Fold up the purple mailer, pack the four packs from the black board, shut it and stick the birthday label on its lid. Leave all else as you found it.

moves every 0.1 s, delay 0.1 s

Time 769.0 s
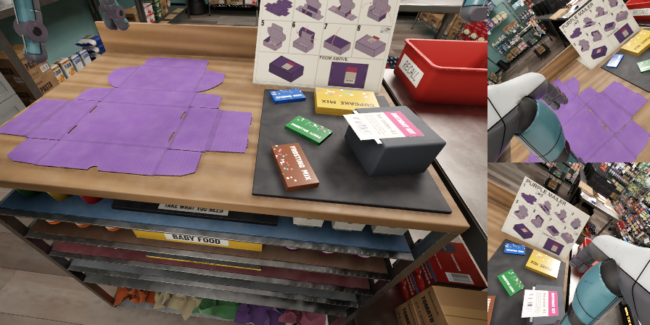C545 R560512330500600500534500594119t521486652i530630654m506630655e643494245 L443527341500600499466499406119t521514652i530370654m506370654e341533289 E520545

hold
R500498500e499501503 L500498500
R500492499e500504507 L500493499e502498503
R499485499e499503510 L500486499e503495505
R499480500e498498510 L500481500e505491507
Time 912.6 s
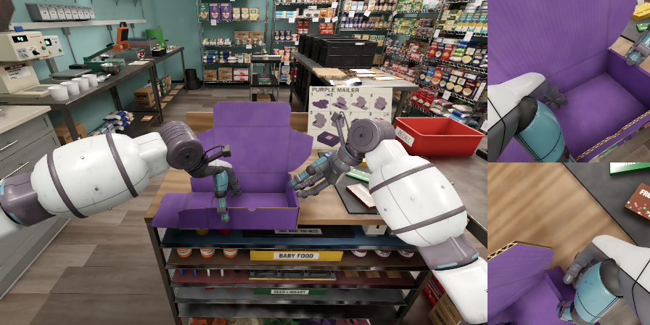C532 R542611398415552495544577546033t522531653i530585655m506585654e610616291 L490616383529593478483483403119t522513651i530372654m506370654e376572304 E500531

Rt498514497
hold
R500504501t498511497i500502500m500502500 L499499501t500497501
R503487499t498507498i500506500m500505500 L494490496
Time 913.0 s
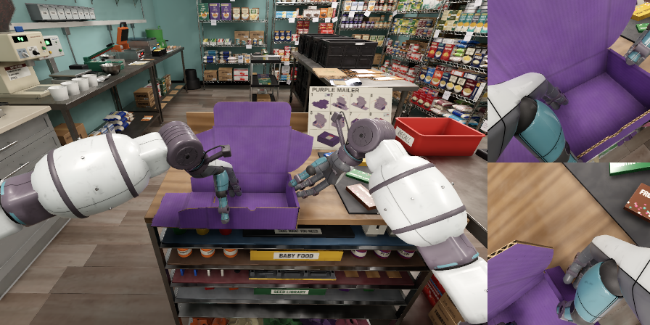C532 R542611397415552495544577546033t522532653i530585655m506586654e610616291 L490616382529593478483483403119t521515651i530372654m506370654e376572304 E500531

R505472496501499498500t497509498i500502500m500501500 L488482491499498500500t500497501
R502468492504493497500t499498500i500503500m500503500 L485483492496493503500t500499500
R498476488506488496500t501486502i500505500m500505500e509485505 L484490494492488505500t500501500
R497482488506486496500t501480502i500509500m500509500e516482503 L484495497491486505500
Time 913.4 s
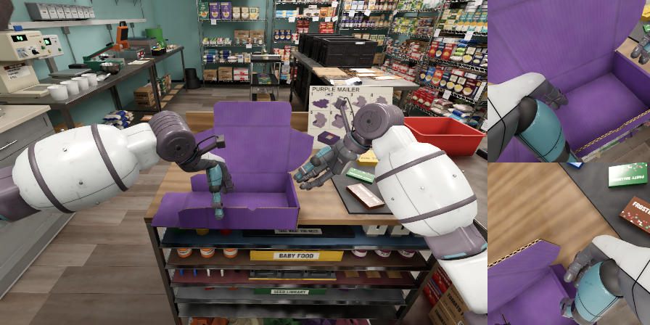C532 R543600394418556490543573553037t520534652i530591655m506591654e613610294 L484609379528593476494477403119t522513652i530372654m506370654e373568302 E500531

R498484489506485496500t501481501i500510500m500510500e519479502 L482497499492487503500
R498485489506485496500t500485500i500511500m500511500e514483502 L478498500493489500500
R497484488507485496500t500488500i500511500m500511500e508487502 L474497499495490495500
R493486488507485496500t500489500i500511500m500511500 L469500498497491490500
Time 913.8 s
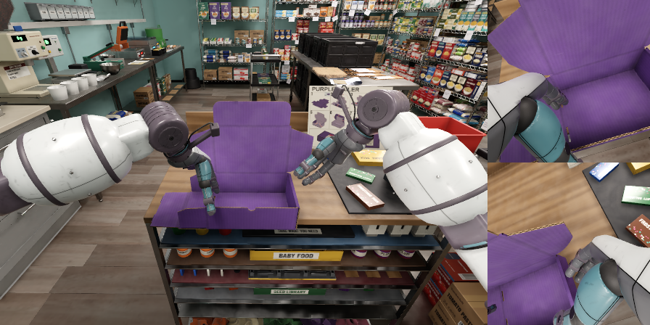C532 R542593388425563478534564569072t521512653i530605655m506605654e618603294 L475608378534590472510467406119t522514652i530372654m506370654e368566298 E500531

R491488489506486495500t501489500i500510500m500511500 L466501498499493487500e468505467
R487493490506486495500t501489500i500510500m500510500 L465503499500494484500
R484496491506486496500t500489500i500510500m500510500 L466503502501494483500
R482498491506485496500t500489500i500509500m500510500 L467502506500495482500
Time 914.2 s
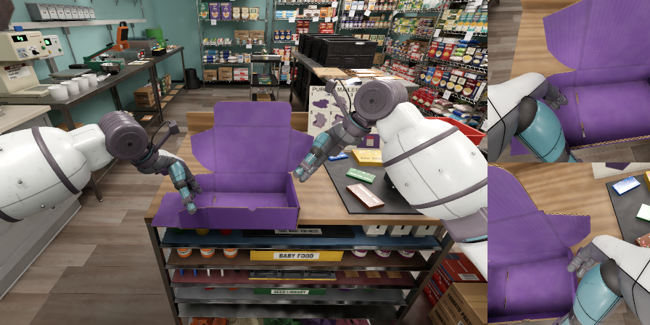C532 R537590383436570470522555581101t521497653i530619655m506618654e618600297 L461608378555580477512464407119t522514652i530372654m506370654e355570283 E500531

R481499492506485496500t500490499i499507500m500511500 L469502510500496481500
R480500492506486496500t500493499i499505500m500508500 L472503516500496481500
R479501492507486496500t500496499i500505499m500505500 L475503522500496481500
R479503492507486496500 L482503527500497481500e501513495
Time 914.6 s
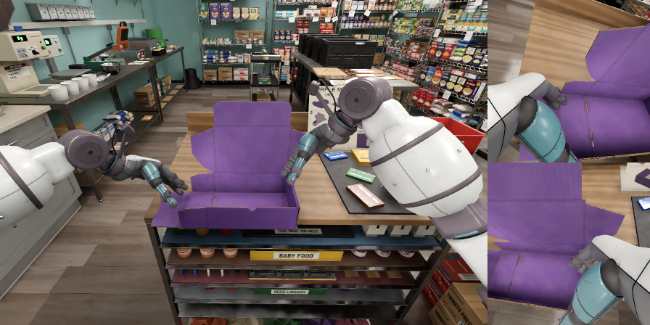C532 R529589379448578465507545589119t521487652i530627654m506630655e615599299 L450607385576562480507462408119t522514652i530372654m506370654e350575274 E500531

R478508492506486496500 L489504531500497481500
R476513492505487496500 L496504536500497481500
R473519491505488497500 L500506534500498483500
R473524491505490497500 L501504521501498490500
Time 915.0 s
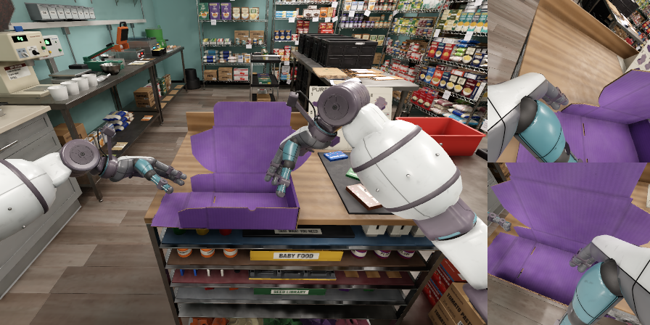C532 R519595375460584462491537592119t521486652i530630654m506630655e611601301 L447607399591539483500461408119t522514652i530372654m506370654e356584277 E500531

R475527492504492498500
R480527493502494499500 L501498499
R486527495502496499500
R491529498
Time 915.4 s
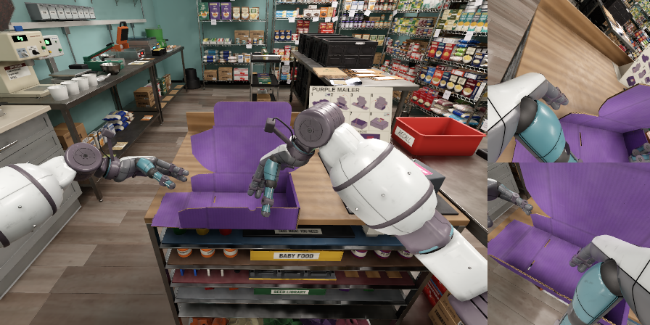C532 R510607373467587463483534593119t521486652i530630654m506630655e608606300 L447608401592537485500462407119t522514652i530372654m506370654e357585278 E500531

R494527501
R497521501
R499514500
R500511499
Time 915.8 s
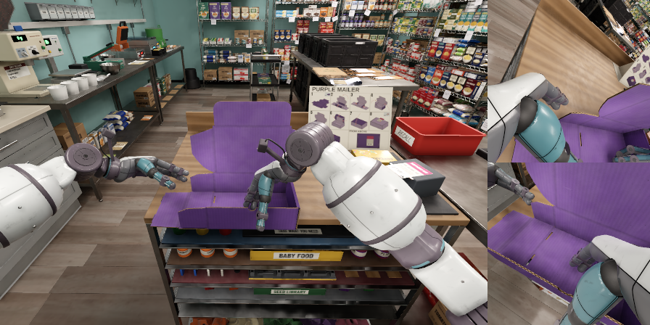C532 R509616373467587463483533593119t521486652i530630654m506630654e607610297 L447608401592537485500462408119t522514652i530372654m506370654e357585278 E500531

R501511499
hold
R500509499
Rm497502501
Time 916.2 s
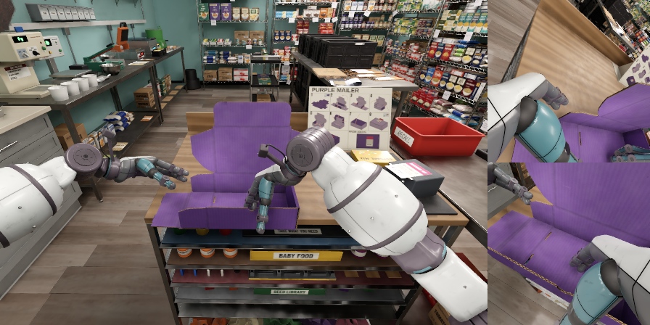C532 R509617374466588466483530594119t521486652i530630654m508628654e608612296 L447608401592537485500462407119t522514652i530372654m506370654e357585278 E500531

R499508499m497503501
Rm496504501
hold
L500500502
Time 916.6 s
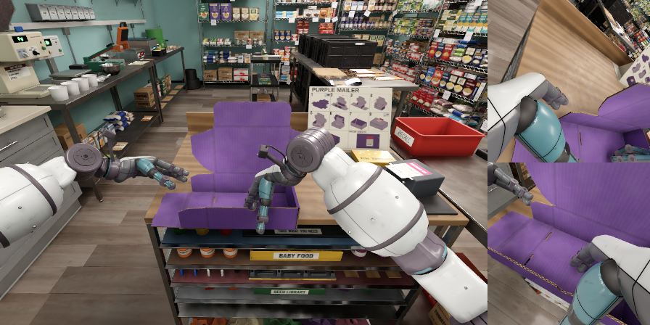C532 R509617374466588466483529594119t521486652i530630654m507628654e608612296 L447608401592537485500462407119t522514652i530372654m506370654e357585278 E500531

Rm496505500 L500499502
hold
Rm496506500
R500508500495500500500 L500501501
hold
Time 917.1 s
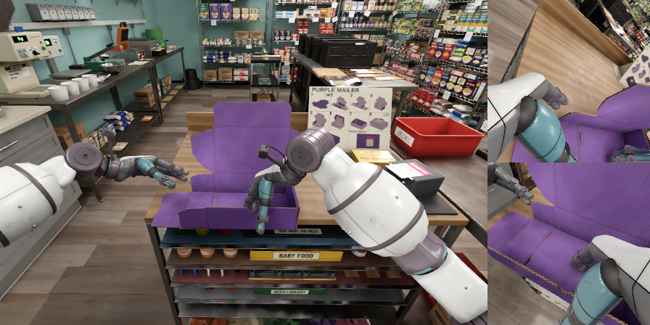C532 R509617373466588466483529594119t521486652i530630654m506629654e608612296 L448607401592537485500462407119t522514652i530372654m506370654e357585278 E500531

Rm496506501
Rm496507500
hold
Rm495508500
hold
hold
Rm496509499
hold
hold
Rm496509499
hold
Rm496510499
hold
hold
hold
Rm496511498
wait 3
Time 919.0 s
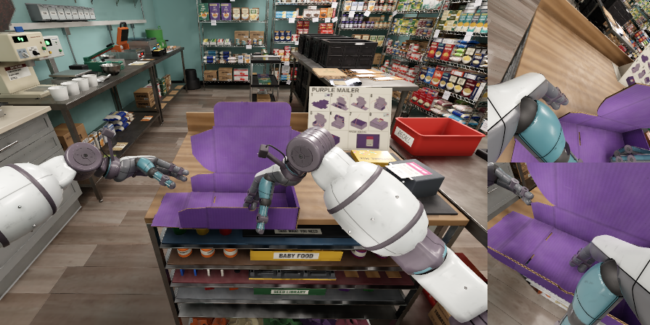C532 R509617373466588466483530594119t521486652i530630654m506630655e608612296 L448607401592537485500462407119t522514652i530372654m506370654e357585279 E500531

Rm496511499
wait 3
Rm496512499
hold
hold
Rm496512498
hold
L507503502498502499500
L523504503496504498500
R501510501 L531505497495505498500
L525505485495504498500e501500502
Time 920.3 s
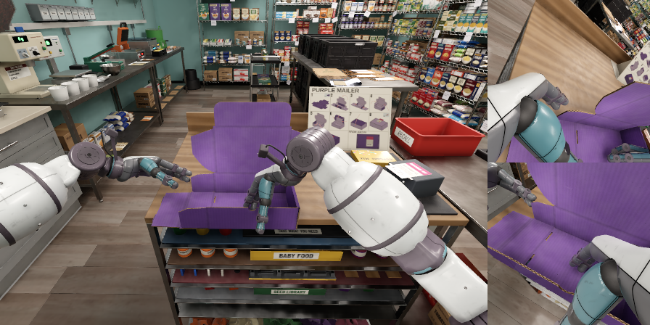C532 R509617373466588466483530594119t521486652i530630654m506630655e608612297 L454608401592534480496459409119t522514652i530372654m506370654e361587283 E500531

L516504474496502499500
Rm495513498 L513503466497501499500
L516502467m499501500
L524501475500501500500
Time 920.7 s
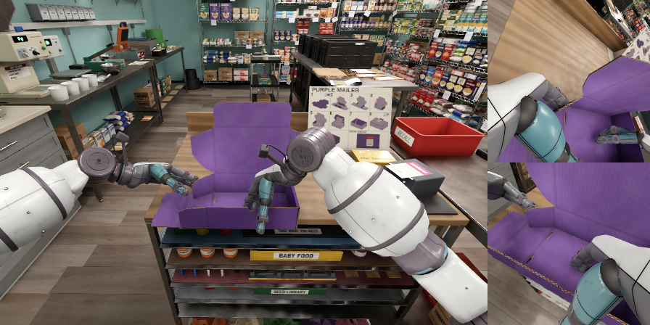C532 R509617373466588466483530594119t521486652i530630654m506630654e608612296 L462608388592532476493455411119t522514652i530371654m506370654e356586276 E500531

L533500487503501501500
L539498500505501500500i500499499e510502513
L539498512505501500500
L534500523i501497499
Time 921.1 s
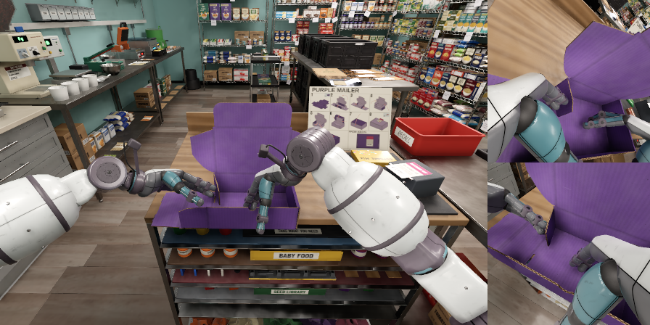C532 R509617373466588466483530594119t521486652i530630654m506630654e608612297 L476607384591534477492459409119t522514652i529373654m505370654e359587281 E500531

Rm496512499 L525502524499500500500i501494498
L513502514i501493498
L495501500
L475502486m501499500
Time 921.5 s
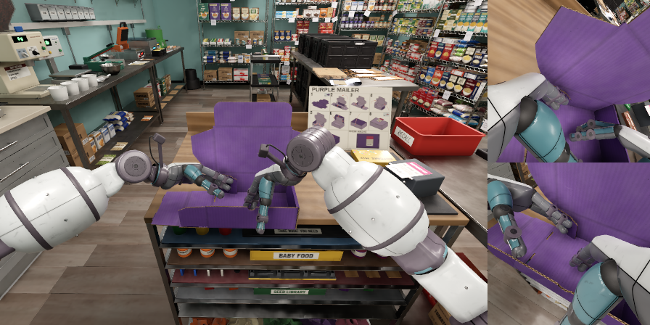C532 R509617373466588466483530594119t521486652i530630654m506631654e608612296 L484607390591534477492459409119t522514652i530370653m505370654e364588286 E500531

L462502479500499502500
L458502479501498505500e470482470
Rm496510499 L461502483503498509500i500502500
R500510501 L466503488505498511500i500502501
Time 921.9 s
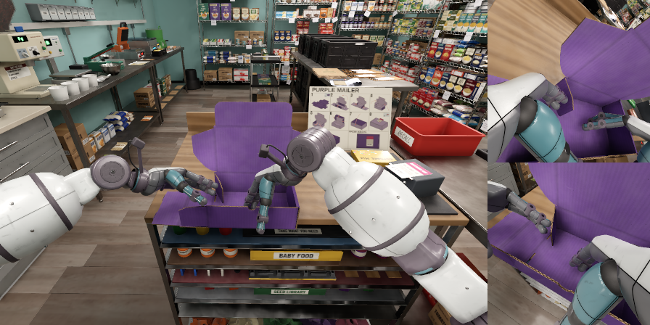C532 R509617373466588466483529594119t521486652i530630654m505632654e608612296 L469608382590539480497460408119t522514652i530368653m506370654e352582274 E500531

L476505492508497510500
Rm496509499 L486507495511496509500
L494510496514496508500
Rm497509499 L497511497515495507500
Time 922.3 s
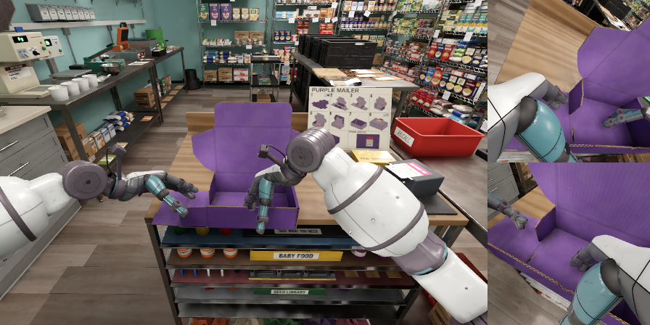C532 R509617373466588466483529594119t521486652i530630654m505632655e608612296 L459610378584554491507474404119t522514652i530370653m506370654e346578266 E500531

L497511498515495506500
Rm497508499 L496510498514495506500
L496509505512493504500
L495508520506490501500e506515502
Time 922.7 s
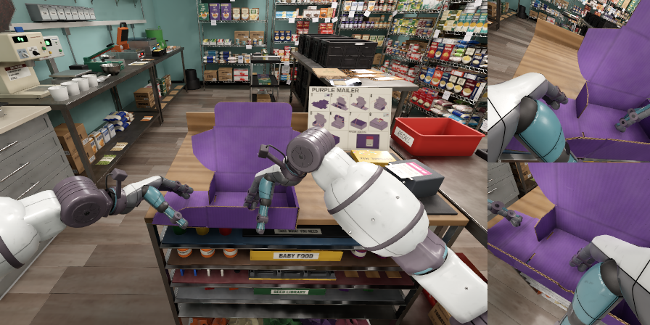C532 R509617373466588466483529594119t521486652i530630654m506631655e608612296 L457615377578562510516497401119t522514652i530370653m506370654e344581260 E500531

L495508531501487500500e512519511
Rm497507499 L496506534500486500500e516522514
L500506530500485500500e518525514
L504505523500484500500
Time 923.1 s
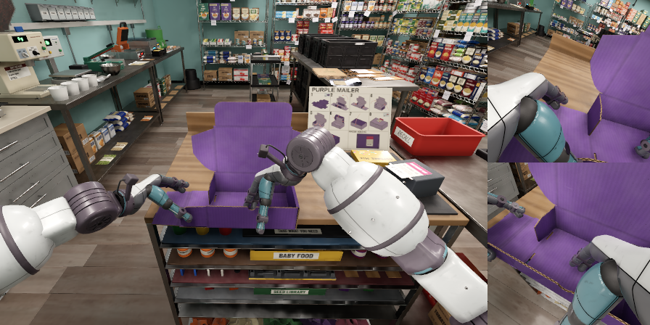C532 R509617373466588466483529594119t521486652i530630654m506631654e608612296 L455617389574562526533500406119t522515651i530370653m506370654e350589265 E500531

L510502517500485500500
L518499511500488500500t500497501
Rm497507499 L526496504500492500500
L532495497500496500500t502497501
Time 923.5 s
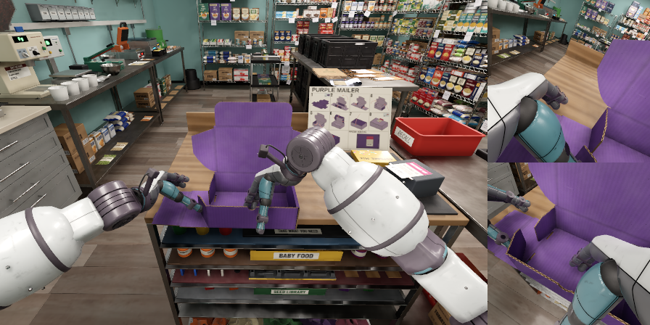C532 R509617373466588466483530594119t521486652i530630654m506631654e608612296 L460616395568561539550500413119t519514651i530370653m506370654e358599270 E500531

L535497490500498500500t503499501e517513513
Rm496507500 L533500483
L516502486500499500500t503502499
L486503498501499501500
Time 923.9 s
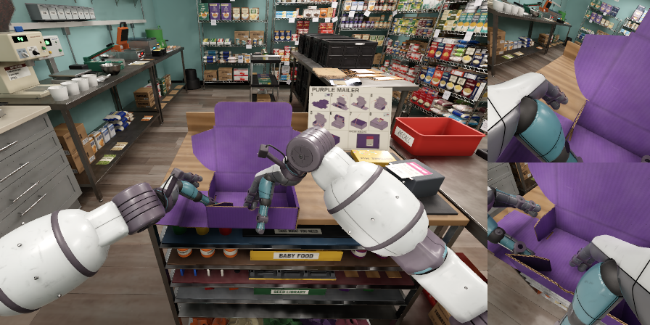C532 R509617373466588466483530594119t521486652i530630654m506631654e608612296 L473615390567561541552500415119t522510653i530370653m506370654e363604273 E500531

L462501504504498502500t500504499e480490479
L455500499507496502500t499504499e475490471
Rm496507500 L457499490510494503500t499502499e477496466
L461499483513492504500t499500500e480502462
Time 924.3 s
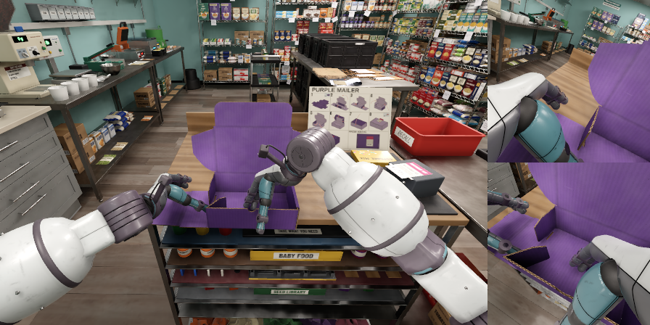C532 R509617373466588466483529594119t521486652i530630654m505631654e608612296 L458614389563560550556509418119t523515652i530370653m506370654e354601262 E500531

L465500478514491504500e484505459
Rm497506500 L469503474515491504500t499499500e487507459
L472508474515491504500
L476515475515491505500
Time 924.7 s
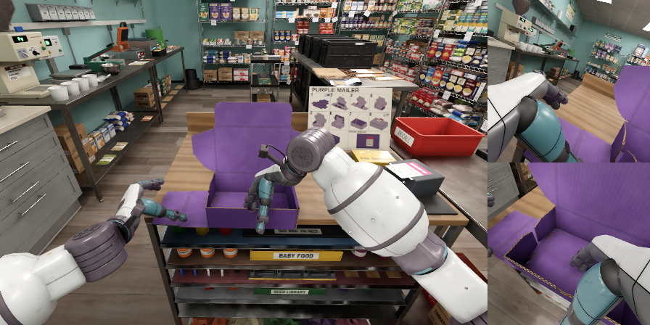C532 R509617373466588466483529594119t521486652i530630654m506631654e608612296 L443614379552551568564529429119t522513652i530370653m506370654e348603245 E500531

L480521478515491505500
L484531482515491504500e511528470
L489531493513492503500e516529481
L496520511e516523498
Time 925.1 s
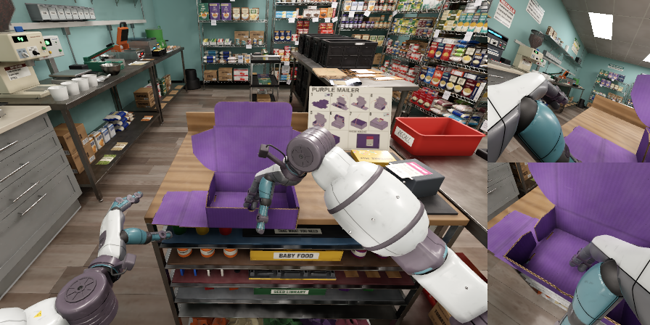C532 R509617373466588466483529594119t521486652i530630654m506631654e608612296 L434623371539538584569548446119t521514651i530370653m506370654e351613232 E500531

Rm497505500 L500509525e514515512
L501503529e511510517
L501495523e507504515
L500483511e500495510
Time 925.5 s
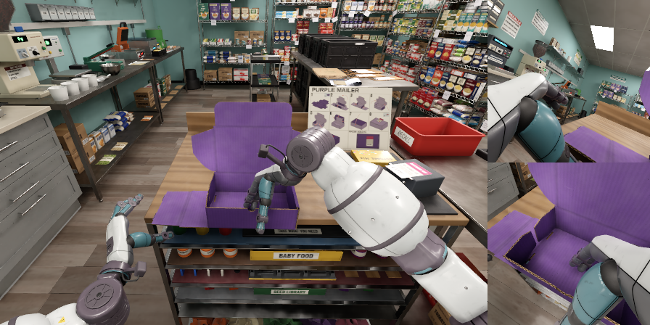C532 R509617373466588466483529594119t521486652i530630654m506630654e608611296 L434625380537535586570550449119t521514651i530370653m506370654e356617238 E500531

L500474505498501499500e492486508
L502473506495505498500e486478509
L505475509493509496500e484473511
L508476510492511495500e485470513
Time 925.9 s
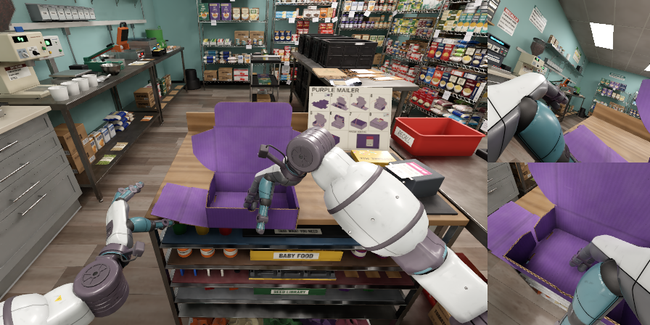C532 R509617374466588466483529594119t521486652i530630654m506631654e608612296 L435615383542538582569546444119t520515651i530370653m506370654e351609242 E500531

L513477511491512495500
L517478512491512495500t502498501
L520481513491511495500t503498501
L523485514490511495500
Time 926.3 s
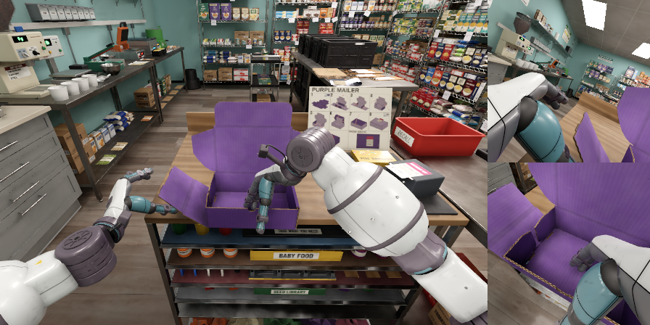C532 R509617374466588466483529594119t521486652i530630654m506631654e608612296 L441605386558543569561533428119t520514651i530370653m506370654e348599250 E500531

L526488515490512495500t503498500
L529490514491512495500e503481527
L531494514491511495500t503499500e505483528
L532497514491511495500t503499500
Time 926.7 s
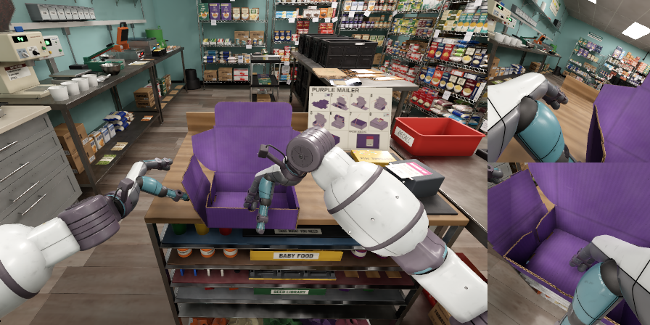C532 R509617374466588466483529594119t521486652i530630654m506631654e608612296 L454600391572546552550518415119t521512651i530370653m506370654e349592261 E500531

L527500511492509496500t503497501
L513500506
L503501502499501500500
Lt501499500
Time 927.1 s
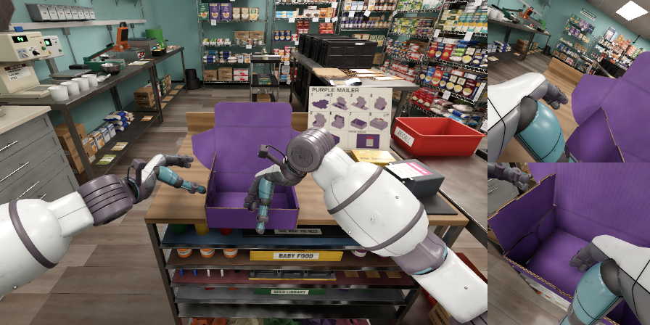C532 R509617373466588466483529594119t521486652i530630654m506630654e608612296 L463599394579547540541509409119t523510652i530370653m506370654e351589267 E500531

hold
Rm496505501
Lt500499500
L500504503
Rm496505500 Lt499500500
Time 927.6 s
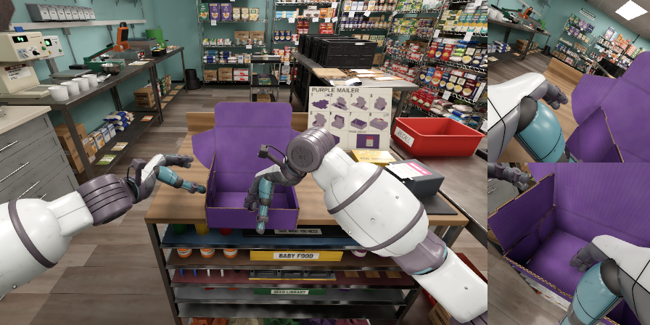C532 R509617374466588467483529594119t521486652i530630654m506630655e608612296 L462599394579547540541509409119t523509652i530370653m506370654e351589267 E500531

Lt499500500
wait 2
Rm496505499
hold
Lt499500500
hold
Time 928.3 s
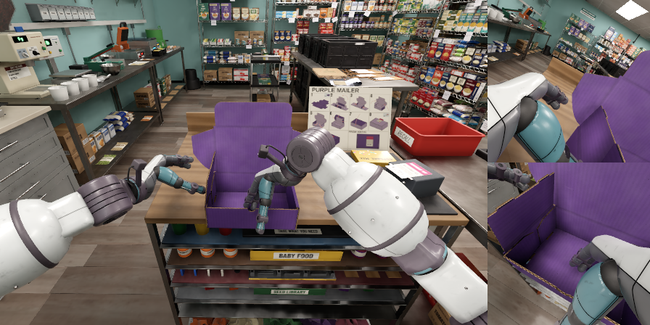C532 R509617374466588466483529594119t521486652i530630654m506631654e608612296 L462600394579547540541509409118t522508652i530370653m506370654e351590267 E500531

hold
hold
hold
hold
Rm497504500
hold
hold
hold
Rm497504501
hold
hold
hold
hold
Lt501500500
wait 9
Rm496505500
hold
hold
hold
hold
hold
Rm497505500
hold
hold
hold
hold
hold
L503504502493502498500t501495502i500505501m500505500
L505506502487503497500
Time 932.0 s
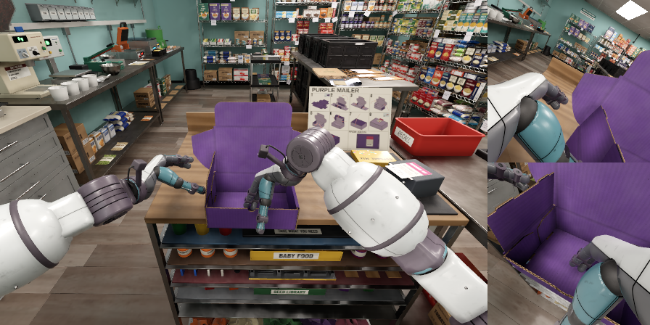C532 R509617374466588467483529594119t521486652i530630654m506630654e608612296 L463600394579547539541508409118t522508652i530370654m506370654e351588268 E500531

L505505503484504497500
L505506503483504498500t500499501i500502500m500502500
L504505504482505498500t500502500e502476518
L505506505482506499500t500504499i500502500m500503500
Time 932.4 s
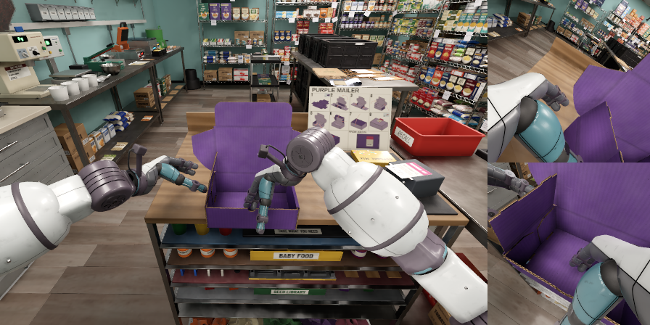C532 R509617374466588467483529594119t521486652i530630654m506630654e608612296 L465602394584550523535484408107t521503654i530376655m506375654e351579275 E500531

L505505504482506499500
L506506502483506498500t501504499i500499500m500501500
L505507501483506496500i500499500
L506507501484507495500t502503500
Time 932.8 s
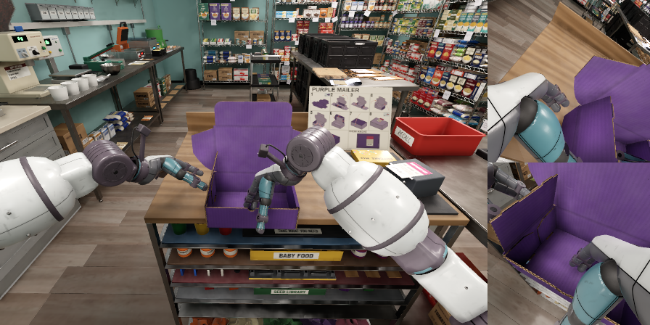C532 R509617373466588467483529594119t521486652i530630654m506630654e608611296 L467604394587550502526459412110t520507653i530377655m506377654e355575281 E500531

L505507502484506494500
L506507502485504495500t502502500i500499500m500498500
L507504500488497499500e507495510
L510501498491491504500e503487508
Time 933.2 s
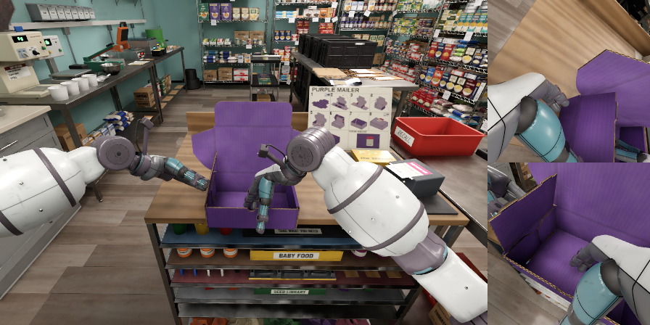C532 R509617373466588467483529594119t521486652i530630654m506630654e608611296 L469606393590541486516439423114t521510653i530376654m506376654e359575286 E500531

L511500496496487509500
L511501496500486512500t501499500i500502500m500502500
L511502496502488513500t501498501
L511504497503489513500t501492502i500505501m500503501
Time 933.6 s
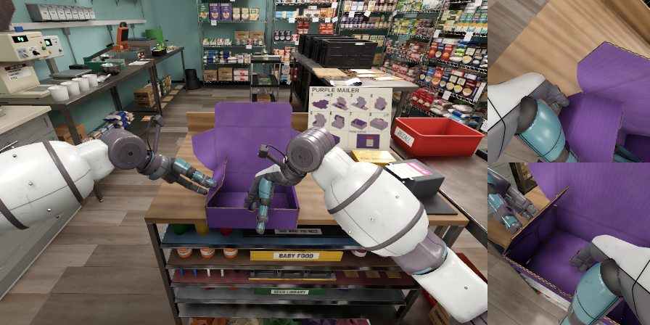C532 R509617374466588466483529594119t521486652i530630654m506631654e608612296 L473607391586551499536438430113t520510653i530377655m506376654e360570289 E500531

L510505498505490513500t501485503i500509502m500505501
L508506498505491513500t501483503i500510502m500506500
L506505498506493511500t501478503i499512502m500507500
R500507501m497504500 L504506499506495510500t501482501i499509500m500506500e505496507
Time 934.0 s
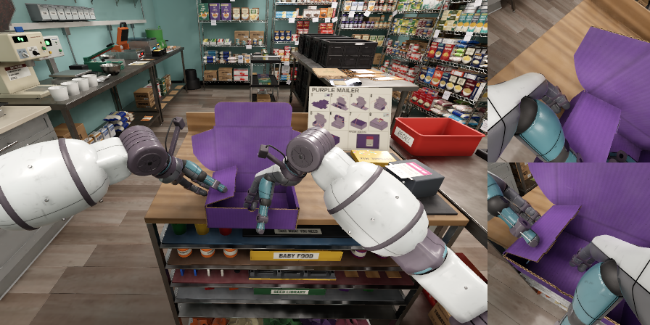C532 R509617374466588466483529594119t521486652i530630654m506631654e608612296 L476609390575565513555450433093t521497656i530387657m506382655e363569293 E500531

R499497504495501500500 L504507499507496509500t500491500i500505500m500502500
R497484508 L504507499508497508500t499500499i500500499
R495473509497501500500m498502500 L503507499509499508500t499506499i500497499
R492470506m502497500 L501507498510500507500t499509498i500495499m500499500
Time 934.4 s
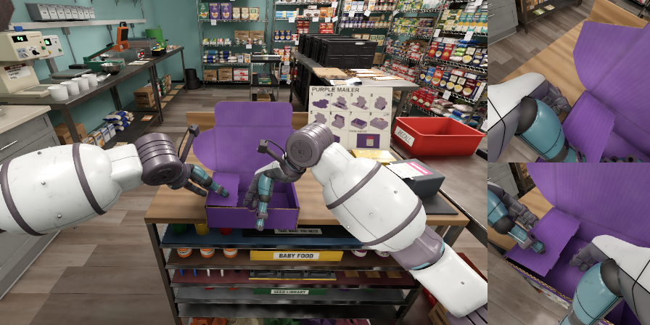C532 R508612375466587464484532593119t521486652i530630654m503634654e605608300 L477611389565572523564465432079t523488656i529392656m506386655e364568294 E500531

R488475504m503496500e489485516 L500505498507500505500t499505499i500497499
R484482505e488487515 Lt498501499i500500499m500501500
R485495505 Lt498497500i500503500m500502500
R492502503 Lt498495500i500504500m500504500
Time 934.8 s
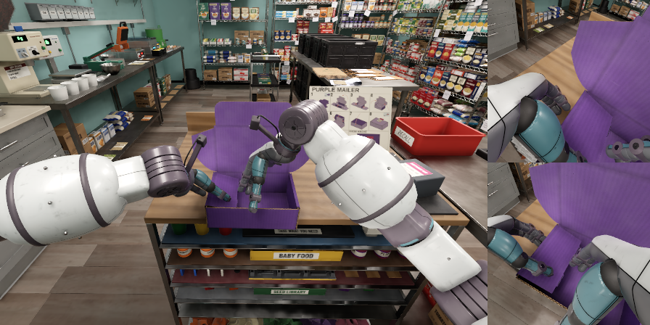C532 R502603377466587463484533593119t521486652i530630654m506631654e600603306 L477612389561574529565474429086t523494655i529389655m506386655e365570295 E500531

Lt498494499i500504500m500504499
Lt498505499i500495500m499498500
Lt498508498i500494499m499497500
L500500500t498509498
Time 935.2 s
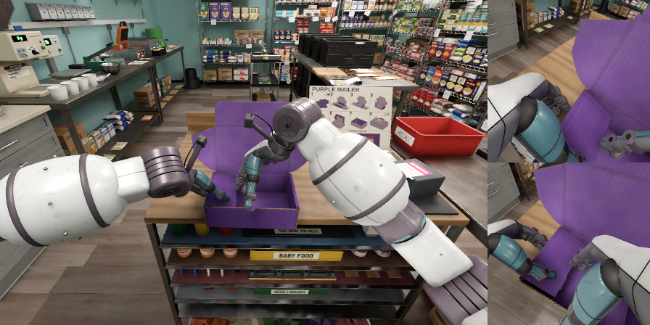C532 R501603377466587463484533593119t521486652i530630654m506631654e600603306 L477613389561574529565474429085t522494654i529389655m506387654e365570294 E500531

Lt498506499
R500500500
hold
R499501500 L500501500500500499500t499498500i500501500m500501500
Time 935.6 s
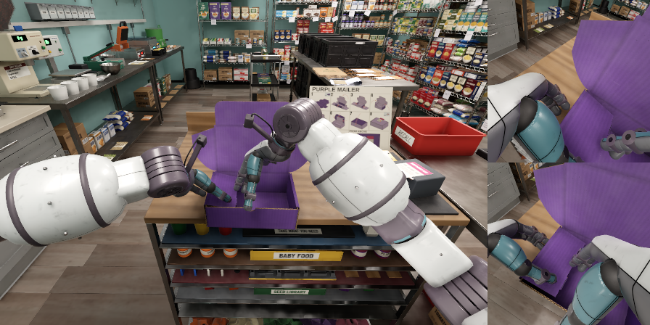C532 R501603377466587463484533593119t521486652i530630654m506631654e600603306 L477612389561574529565474429094t522501653i529386654m505386654e365570294 E500531

R494506502 L498500501496501495500t500494501i500504501
R488512504 L496499502493503489500t500490501i500506501m500502500
R489511503 L494497504491504486500t500486501i500509501m500504500
R494507501 L493496504489504486500i500507500
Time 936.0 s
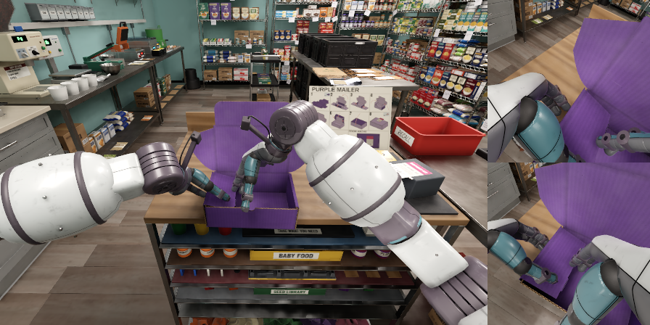C532 R498606379466587463484533593119t521486652i530629654m506631654e597605306 L476612389569569522560462430084t522493654i529390655m505388654e362570291 E500531

R498503501 L494495504489503487500t500497500i500504500m500503500
R499503501 L496497504491503488500t500504499i501497499
R499503501 L497499503495502490500t500504500i501499500e496501495
R498504500 L496500502498500493500t500501500i500499500m500501500
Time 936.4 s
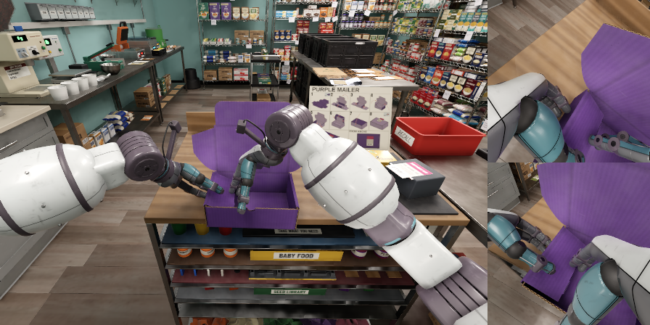C532 R497607379466587464485533593119t521486652i530629654m506631654e597605306 L475610390582557510548442434077t521489653i530392655m505391655e360570289 E500531

R498503500 L497501502499498494500t500498500m500505500
R498503500i501501499 L498502502499498493500t500496500i500503500m500501500
R499503501499500500500 L498501502500498493500t500494500i500505500m500501500
R498503501 L497501502499498493500t500493500i500506500m500501500
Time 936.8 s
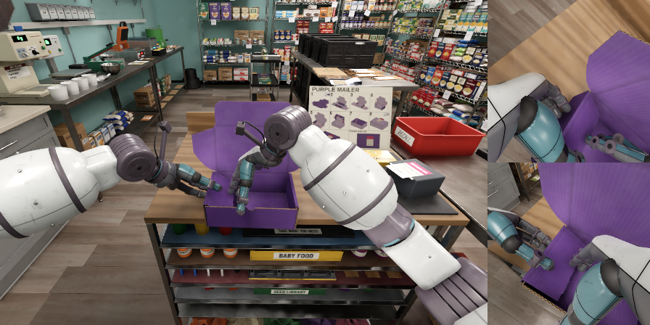C532 R497608379466587464485533593119t521486652i530630653m506631654e596605306 L474609391587548511544436436073t521487654i530394655m506394655e358572286 E500531

R498503501i500501500 L498501501499499493500t500493500i500506500m500503500
R498503500i500501500 L498501501499499493500t500493499i500507499m500504499
R498503500 L499502501498499493500t500492499i500509500m500505500
R498503501i500499500 L499502502497499492500t500492499i500510500m500506500
